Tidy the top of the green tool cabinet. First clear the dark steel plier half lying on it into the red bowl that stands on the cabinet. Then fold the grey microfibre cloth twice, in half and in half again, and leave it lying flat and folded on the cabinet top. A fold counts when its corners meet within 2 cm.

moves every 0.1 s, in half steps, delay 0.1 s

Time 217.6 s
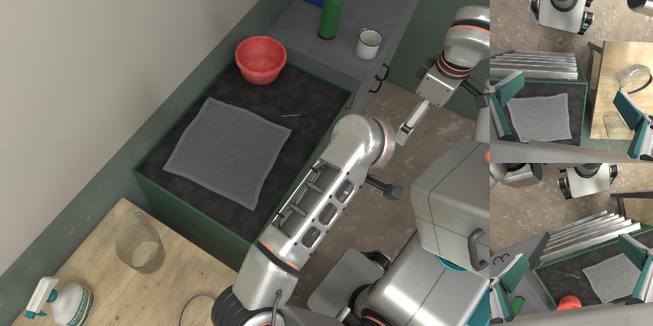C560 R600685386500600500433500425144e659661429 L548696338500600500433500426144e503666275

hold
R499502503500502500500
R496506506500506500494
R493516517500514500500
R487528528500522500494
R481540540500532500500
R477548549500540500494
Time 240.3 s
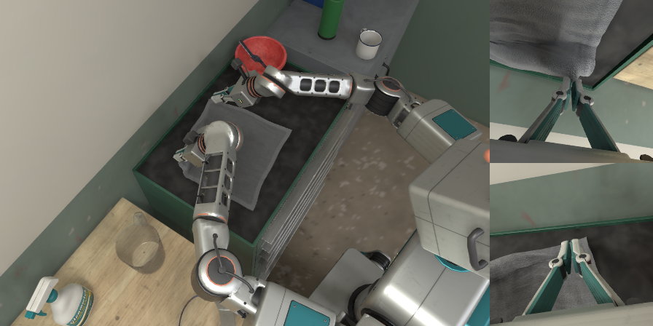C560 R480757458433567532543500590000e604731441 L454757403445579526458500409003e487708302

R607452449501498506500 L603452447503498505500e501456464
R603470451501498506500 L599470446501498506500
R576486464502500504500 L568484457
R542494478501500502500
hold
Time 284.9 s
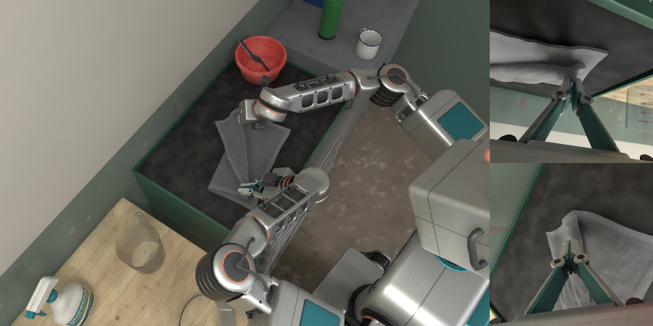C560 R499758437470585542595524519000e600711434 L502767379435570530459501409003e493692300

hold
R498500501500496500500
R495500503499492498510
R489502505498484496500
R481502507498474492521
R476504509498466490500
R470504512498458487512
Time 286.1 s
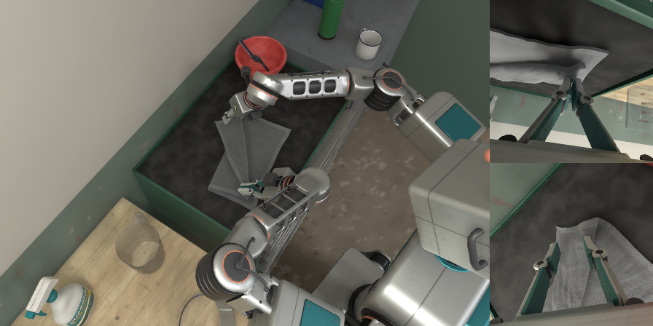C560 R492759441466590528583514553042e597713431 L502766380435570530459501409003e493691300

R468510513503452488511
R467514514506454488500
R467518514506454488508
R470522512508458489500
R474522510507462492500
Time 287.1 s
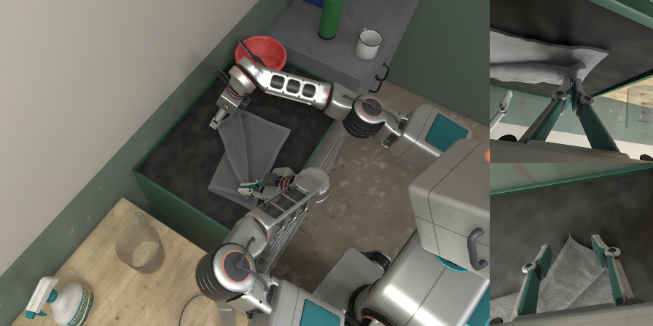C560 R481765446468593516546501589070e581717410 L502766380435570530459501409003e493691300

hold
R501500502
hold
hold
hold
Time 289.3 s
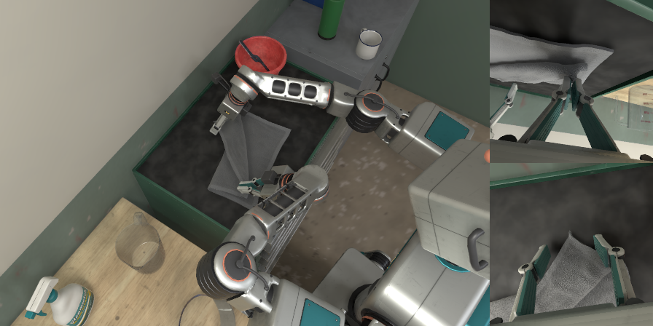C560 R481772445467593517545500589078e586720418 L501767381435570529459500409003e493692301

hold
L497500504
L499500503
R500500500500500500492
hold
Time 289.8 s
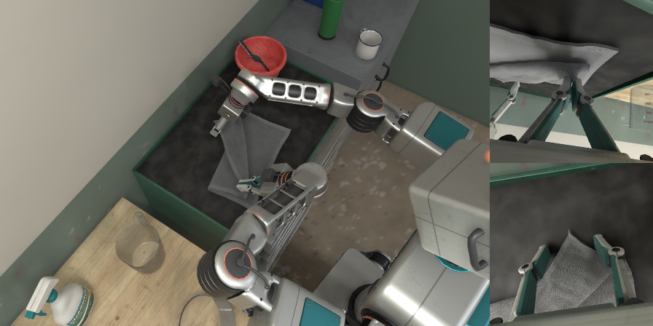C560 R481774445467593517545500589078e586721419 L501767383435570529459500409003e493692302

R499500498
hold
R499500498500500500490
R501500497500500500490
R501500497500500500490
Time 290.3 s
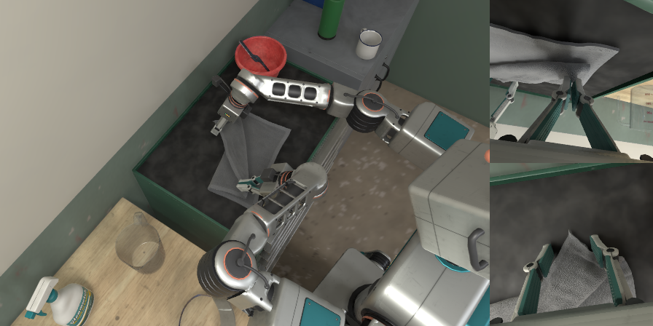C560 R481774445467593517545500589061e586721419 L501767383435570529459500409003e493692302

R501498497500500500490
R499498498500500500490
R499498498500500500490
R500500500500500500490
R500500500
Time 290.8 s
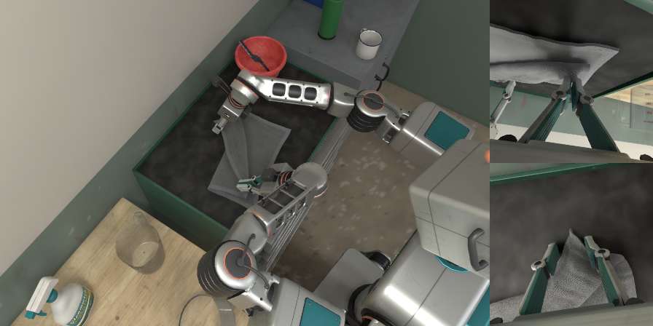C560 R481774444467593517545500589046e586721419 L501767383435570529459500409003e493692302

R500500500500500500490
R500500500500500500490
R499500498500500500496
hold
hold
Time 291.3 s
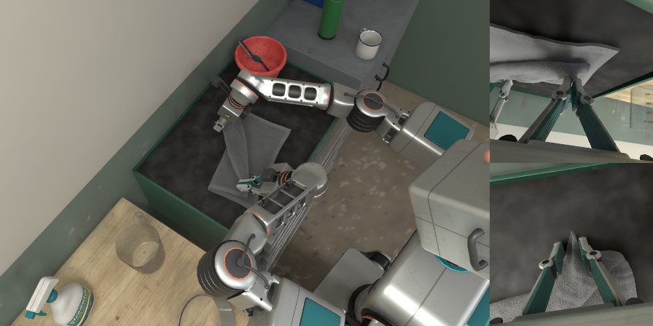C560 R481774444467593517545500589027e586721419 L501767383435570529459500409003e493692302

hold
R500500500500500500490
R500500500500500500490
R500502500500500500494
hold
R500502500500500500494
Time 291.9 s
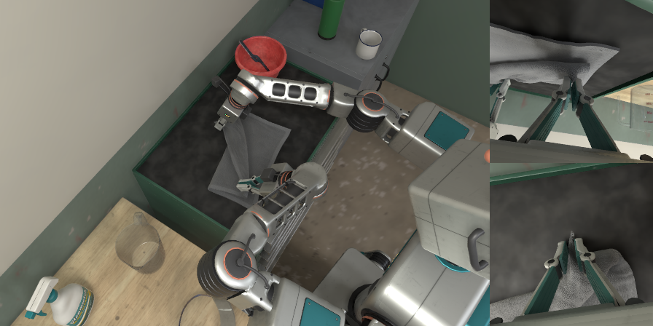C560 R481774444467593517545500589012e586721419 L501767383435570529459500409003e493692302

R500500500500500500494
R497502499
hold
hold
hold
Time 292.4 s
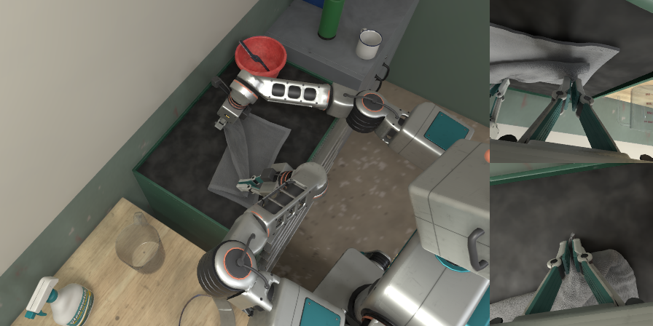C560 R481774444467593517545500589007e586721418 L501767383435570529459500409003e493692302

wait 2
R501496502
R501490502
R501482502
R498476501501500502500
R498470501
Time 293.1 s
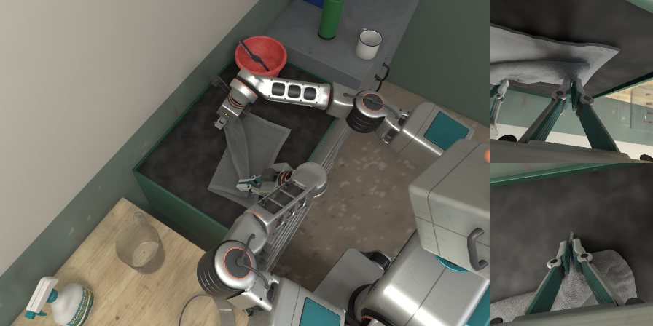C560 R481772444467593517545500589007e585721418 L501767383435570529459500409003e493692302

R499468498
R499466498501500502500
R501464497
R503466496501500502500
R503468496
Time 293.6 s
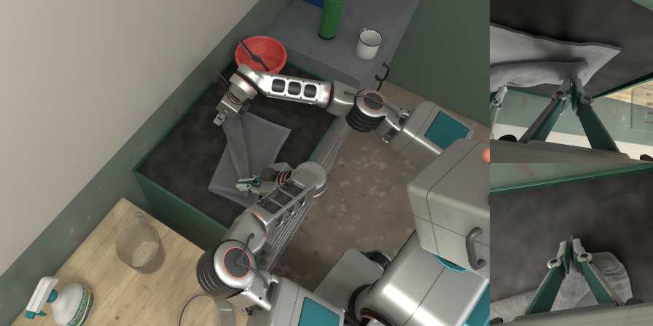C560 R480768445466592518545500589007e585718417 L500767383435570529459500409003e493692302

R503478496500500500490
R502484495500500500500
R502488495
hold
hold
hold
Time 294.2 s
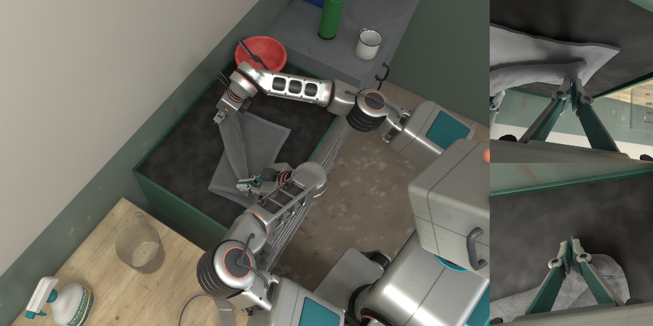C560 R480766445465592518546500589005e585717416 L501767383435570529459500409003e493692302

hold
R500482496501500502500
R496476497503500505500
R495470498503500507500
R493466499503500507500
R496468497
hold
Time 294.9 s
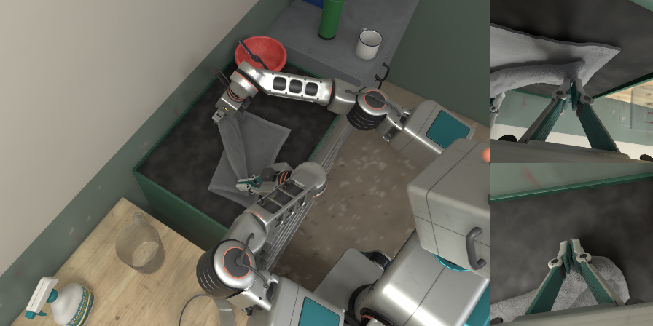C560 R479764445463591519546500589005e586717417 L500767383435571529459500409003e493692302

hold
hold
R502466495
R502458495
R501458493
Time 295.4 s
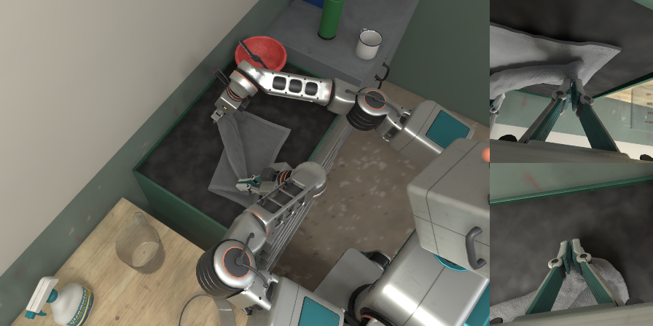C560 R478764446463591520546500589005e585716417 L500767383435570529459500409003e493692302

hold
hold
R506466493
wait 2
R506474493
R506482495500498500500
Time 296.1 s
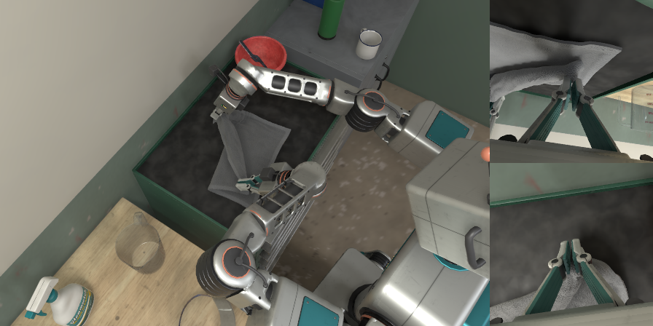C560 R478763446463591520546500589005e585716415 L500767383435570529459500409003e493692302

R507496497499498498500
R510514498498500496500
R509528500497500495500
R508540503497500495500
R505546502497500495500
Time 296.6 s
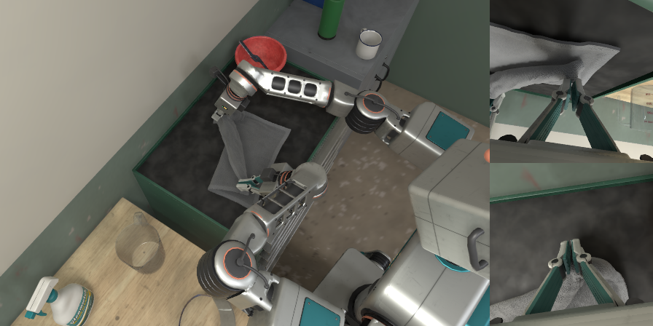C560 R479765446464591519545499589004e584717414 L501767383435570529459500409003e493692302

R504544503498500496500
R503534501
R501522502499500498513
hold
hold
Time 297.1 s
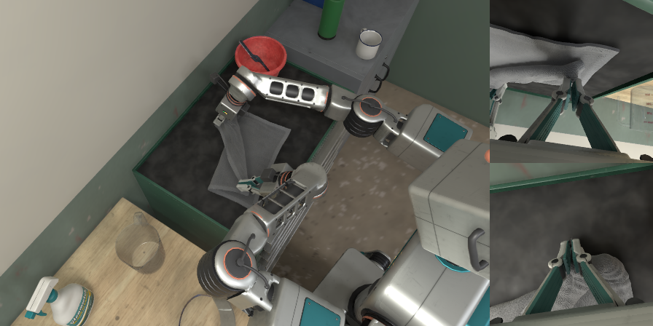C560 R480772446466592518545500589004e583720414 L501767383435570529459500409003e493692302

hold
hold
hold
hold
hold
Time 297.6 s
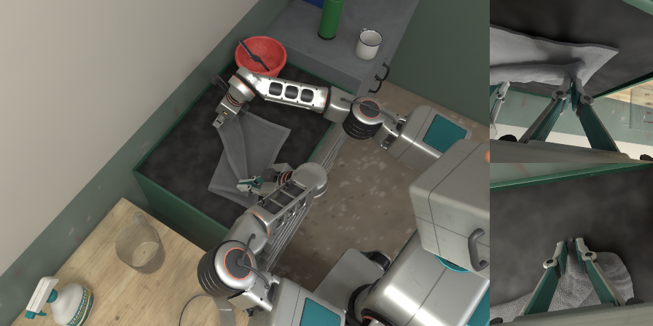C560 R480773446467593517545500589018e582721413 L501767383435570529459500409003e493692302

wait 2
R498502501
R497504504501500502500
R495504504 L500500500
R494504505502500504500
R495504504
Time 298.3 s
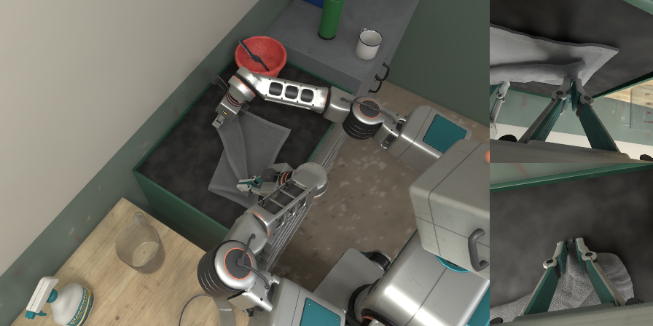C560 R479773447466592517545500589018e582721413 L501767383435570529459500409003e493692302

R497504504501500502491
R499506503
hold
hold
R500504504500500500497
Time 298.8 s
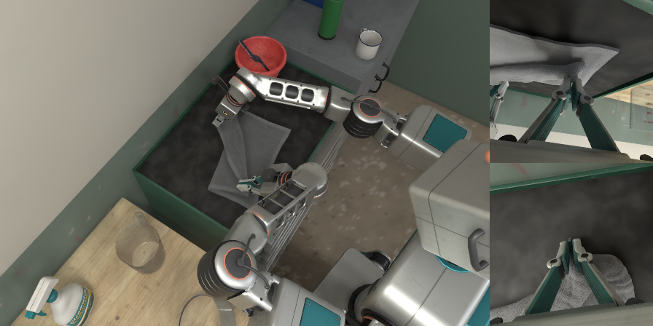C560 R479773447465592517545500589008e583721414 L501767383435570529459500409003e493692302

hold
hold
R499504503
hold
R499504503502500499490
hold
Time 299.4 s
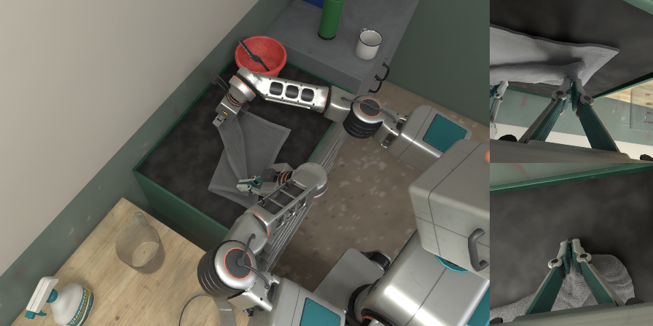C560 R479774447465592517545501589005e583721414 L501767383435570529459500409003e493692302

hold
hold
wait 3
R502504504502496499500 L500498500
R504504503504490498500 L500496500
R506502504507480497500 L498492501497500499500
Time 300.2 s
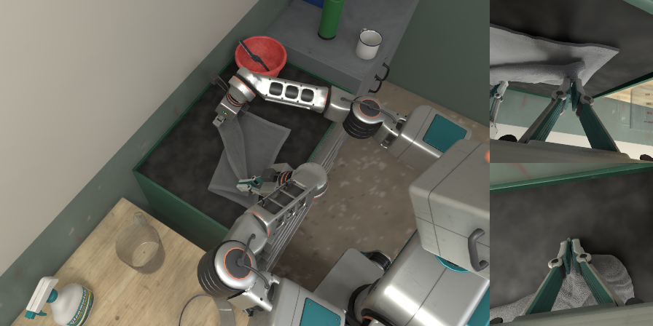C560 R479774447465592517544500590004e583721414 L501767383435570529459500409003e493692302

R511500504511472495500 L498488501496500497500
R513500505513464494500 L497486504
R515500508514458491500 L498484505498500496500
R516500510515456490500 L497484508498500496500
R518500514515456490500 L495484509
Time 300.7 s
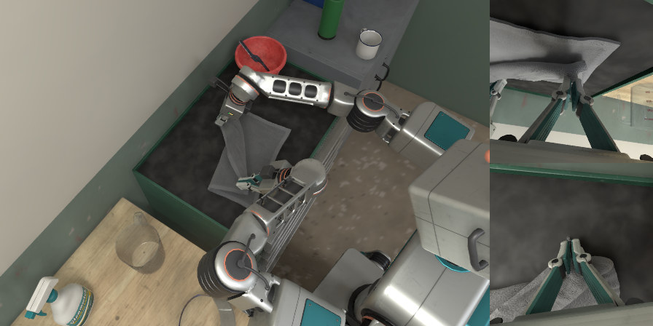C560 R481773447465592516524492597004e586721419 L500764383436572528459500409003e493691301

R518502514516456492500 L495484509498500496500
R518500516516456492500 L495484509
R520500519516456492500 L496482511
R526500521518456491500 L495480513
R533500528517456490500 L496478515
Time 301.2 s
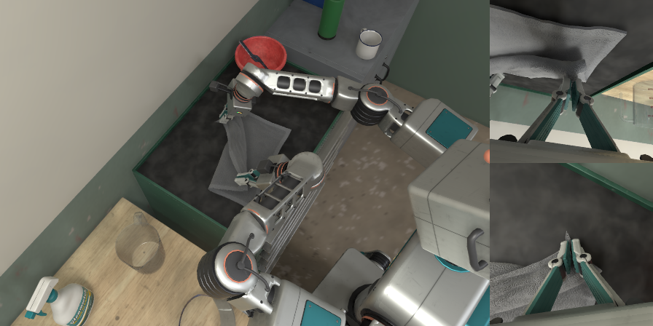C560 R484773449465592515492481598004e590720424 L499761385438573528459500409003e494690301

R540498534516458488500 L496474520497500499500
R545498538514462487500 L495474522
R547498542511470486500 L495474522
R549498543507482488500 L495478522500500500500
R552498544502494490500 L498480523
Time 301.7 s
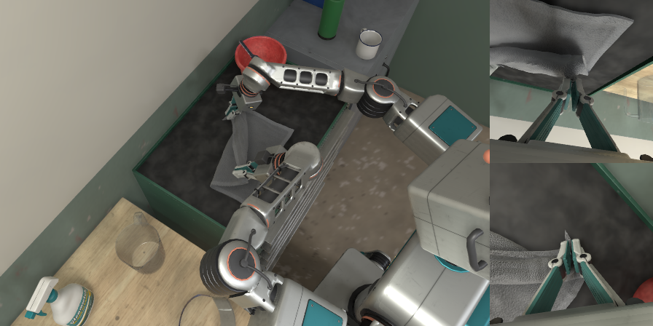C560 R490773454466593514465474590004e594719430 L498756390438574527459500409003e495689302

R551498542498506492500 L499482521
R548500541493516494500 L501486517
R545500534489528496500 L502490513
R541500531488536497500e516504519 L503494507
R538500528486540498500 L504496505
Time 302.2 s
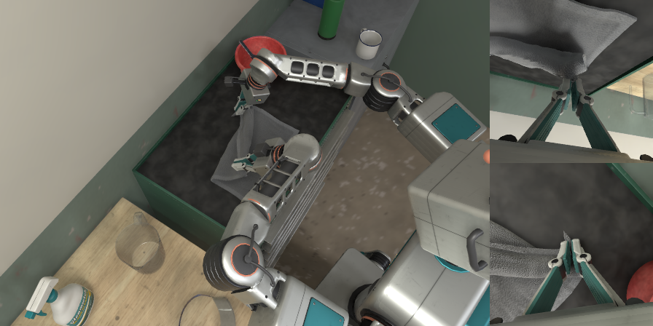C560 R497773458470595511471480594004e599718435 L497753394438574528459500409003e497688304

R534500526486540498500 L504496503
R531498523488534499500 L503498501
R526498521493526499500 L503498501
R520500519497516499500
hold
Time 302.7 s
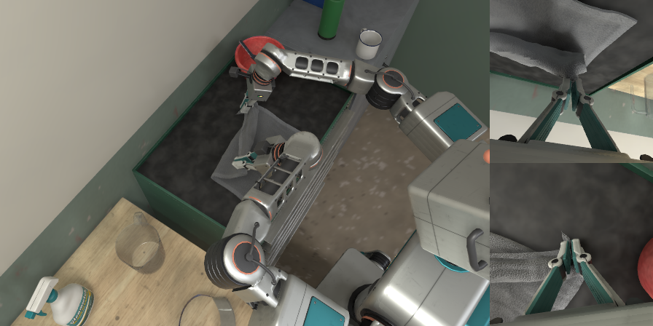C560 R501773460471596507492490599004e602719438 L497753395438574528459500409003e497688305

hold
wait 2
R507498514
R503496512
R494496507
R488496503
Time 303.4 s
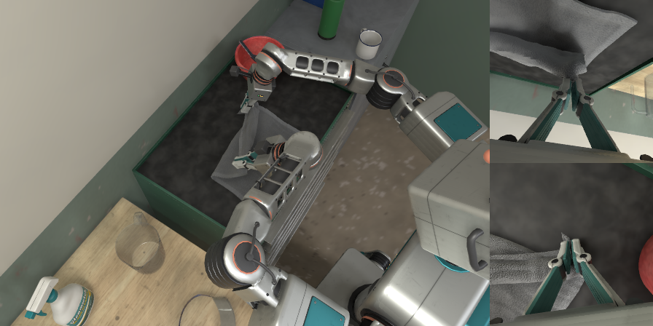C560 R501773460471596507493491599004e602719438 L498753395438574528459500409003e498688305

R485496501
R487496500502502499532
hold
R496498502
R501490502 L493498499
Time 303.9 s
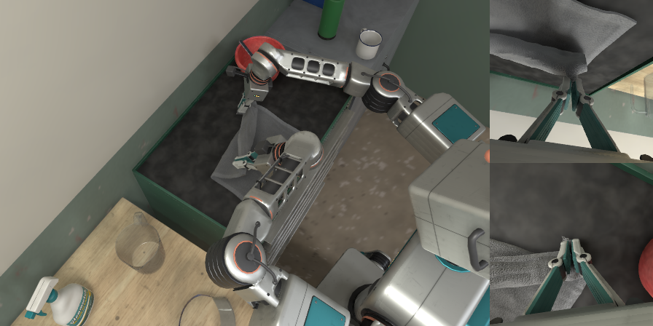C560 R499772460472596508494490599009e598719434 L498753395438574528459500409003e498688305

R502480499 L481496502500502500500
R505462497 L461494505499504498500
R511446495 L438492510498506496500e474518473
R521434492499504503500 L417490513498508496500e468526469
R532430487498508505497 L400488514498508496500
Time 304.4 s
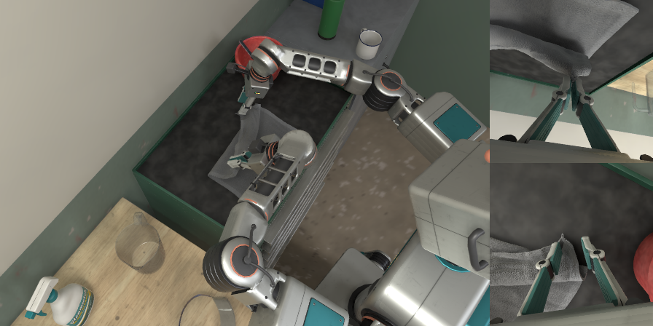C560 R500768460472596509495490599037e599716434 L493752395439574528458499409003e496689303

R546438480497516508500 L392488516498510496500
R559450474496526511495 L388490516498510496500
R569466467493534514500 L389496518498512496500
R578474463493538519500 L391506523498512496500
R583478460494542520500e607512562 L395520526497512495500
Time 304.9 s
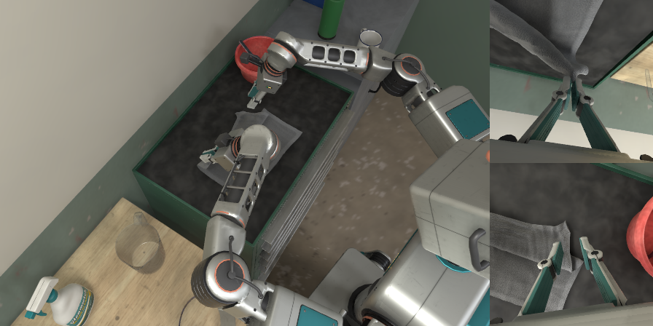C560 R509756456468594511508491599032e613710444 L471750399444577530452499412003e490694297

R587482459496542520496 L397530529497514495500
R585484460496544520500 L402542531497514495500
R583484460498542519500 L407548533497514495500
R578484463500540518500 L421554533497512495500
R570488466501534515500 L430560534498512496500
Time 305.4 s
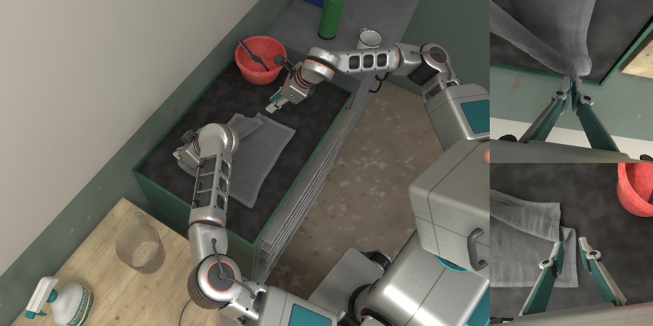C560 R526752448458589520537496593028e633712455 L451756404450580533444499417003e487704298

R552492475501526511500 L441562530498510496500
R536494483500518509500 L452562525499508498500
R520496491500512504500 L465554519499506498500
L476544514500506500500
L482530509
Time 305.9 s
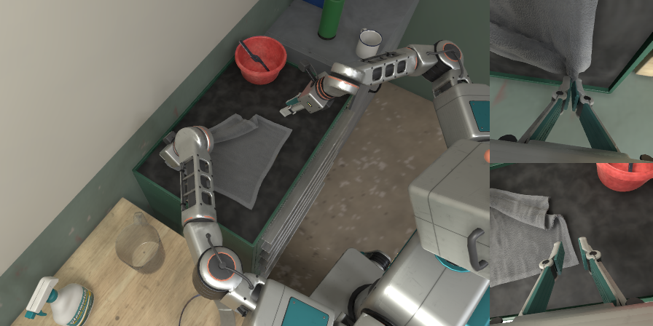C560 R536750443455585529554500584028e642712457 L439768410455582535439500421003e487714305

L488522503
hold
hold
L497502499
hold
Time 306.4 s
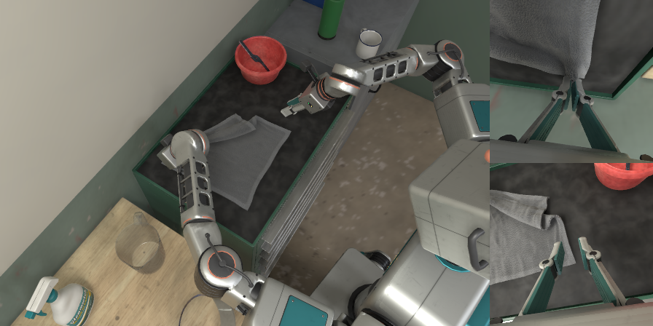C560 R537750443455585529555500584028e642712457 L437773411456582536437500422003e487717306

hold
hold
L500500500498500501527
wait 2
L499500498500500500500
L500500500
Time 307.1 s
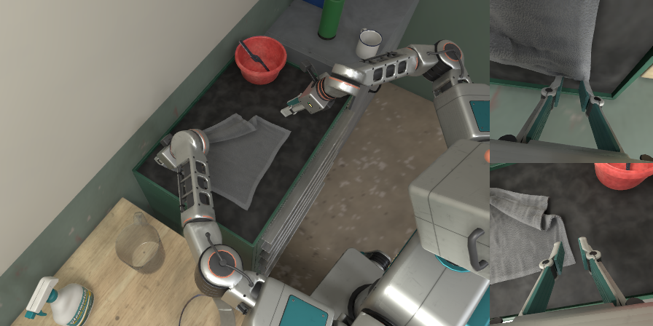C560 R536750443455585529555500584028e642712457 L437773411455582535437499422030e488717307

hold
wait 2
L501496502
L501490502
L501478502
L500464500
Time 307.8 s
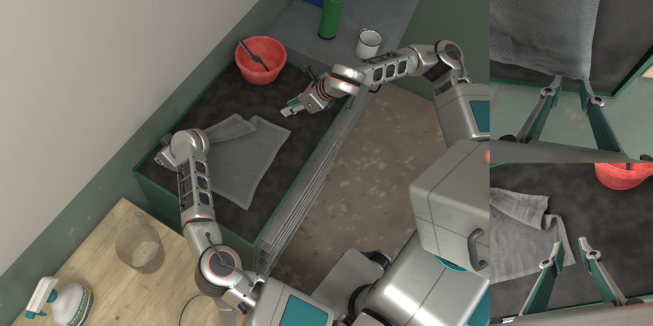C560 R536750443455585529555500584028e642712457 L437772411456582535437500422031e488716307

L509450496500498500500
L525438488501498502500
L548438475502496504500
L571442459504494505500
L594456446504492505500e482452435
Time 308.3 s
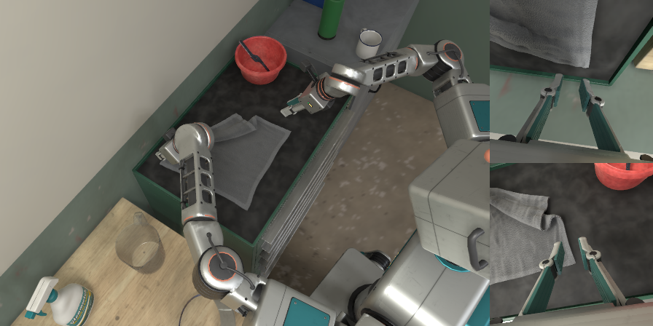C560 R536750443455585529555500584028e642712457 L441761409454581535439499421031e488710304

L608468438505490506500e484456434
R501502497 L617480433505490506500
R500504496501498502500 L620490432505488506500
R502510490504496505500 L621494429503488507497
R502516486506496508500 L624498430503488507500
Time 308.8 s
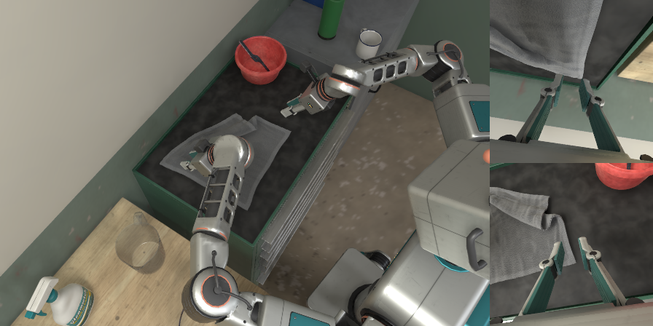C560 R536751442455584529554500584028e642712457 L463756397448577536444500417031e485701291

R502522481508494512500 L622500431503490507500
R501528475509494514500 L622504431503490507500
R501532471510492515500 L620510432503490505500e517464503
R503534470510492517500 L617516433503490505500e519472517
R504534471508492516500 L608524438503490505500
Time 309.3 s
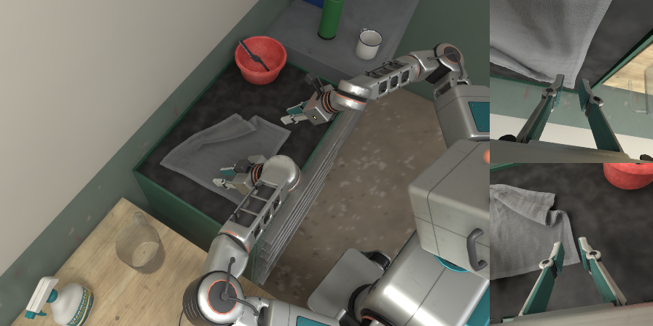C560 R537756438447578532550500586028e644716458 L488756383441573534450500413028e487692287

R502530472507492514500 L594528446
R502526477506494513500 L573528458502494504500
R502520481504494509500 L552522471
R502514486503496507500 L533514482
L517508490
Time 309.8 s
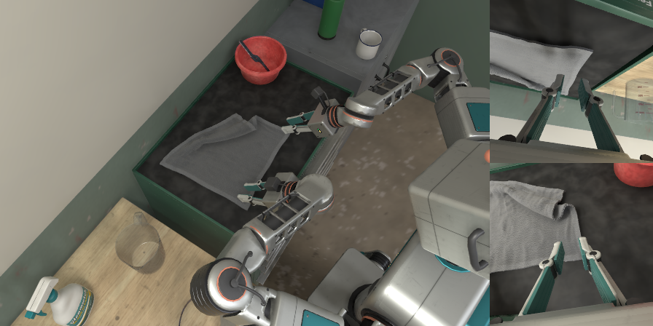C560 R538761433438572532546500589028e647722460 L504761374437571533454500411028e491689292

hold
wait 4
R498500501
hold
hold
hold
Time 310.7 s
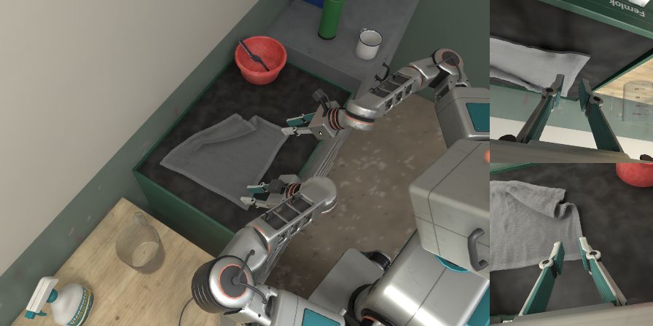C560 R537762433437571532546500589028e647723460 L506762373437571532454500411028e491688294

R498510501500502500500 L500510500500496500500
R499522503500504500500 L499520503500492500500
R497542504500506500500 L500540504500488500500
R495554504500506500500 L498554505500486500500
R497556504500506500500 L500556504500486500500
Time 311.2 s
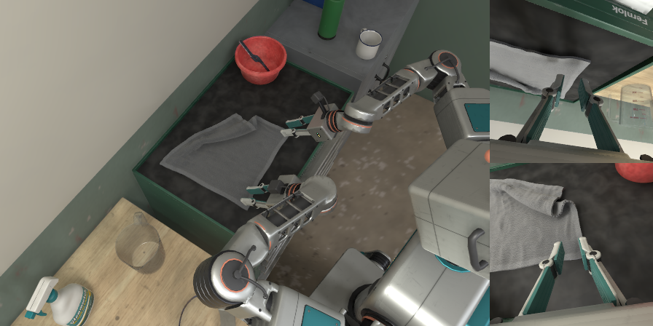C560 R537766433438571534548500588028e647724460 L506765373436571530458500409028e492689296

R497548504 L499548503e515510535
R499534503 L501534502e513500523
R500522500 L500522500500498500500
R498512496 L501512502
R496508495499500498490 L501508506500500500490
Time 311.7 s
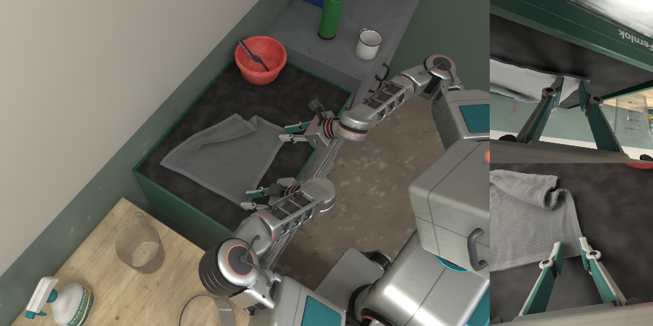C560 R537773433438570535550500587028e645729460 L506773374434571526463500407028e494692303

R495508494 L502508508
R492508493499500498490 L501508511499500498490
R492508493499500498490 L500508509499500498491
R492508493500500500491 L500508509
L499508507
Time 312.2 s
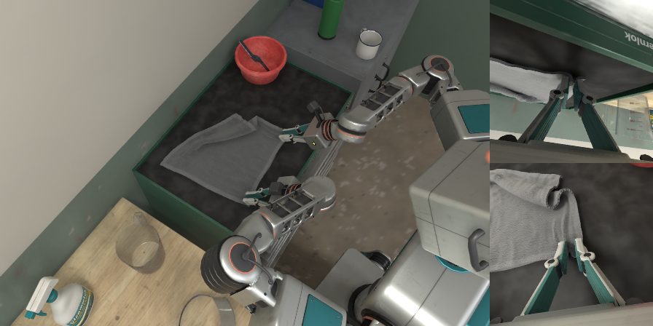C560 R536774432438571535550500587010e644729459 L506773375434570526463500407009e495692304

hold
R499506498499500498500
R499506498499500498495 L499508503497500499495
hold
hold
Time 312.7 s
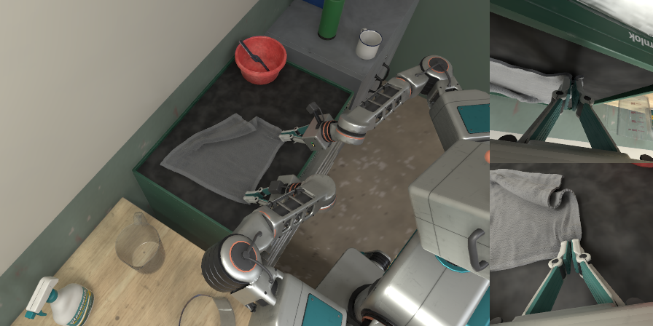C560 R535774431438570535550500587004e643729459 L506774376434570526463500407004e495692305

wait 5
R500502500 L499504498
R504498498498500496500 L500498496
R506488495 L505488491498502496500
R512478488497500495500 L509478487497502495500
R521468479497500493500 L517468481498504492500
